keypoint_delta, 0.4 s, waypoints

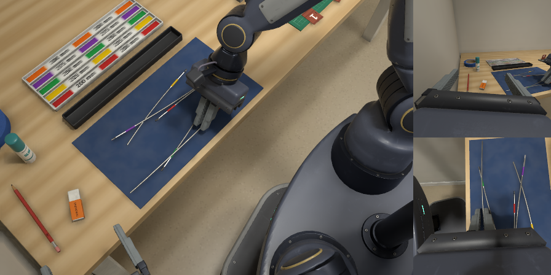R -6 781 405, -30 88 -36, -77 0 64, 7. L -187 670 118, -55 7 83, 84 7 54, 110. Camera 1612, 0 90 43, 100 0 0

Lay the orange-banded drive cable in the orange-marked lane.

R499515500504501498497500504 L500500500500500500500500500
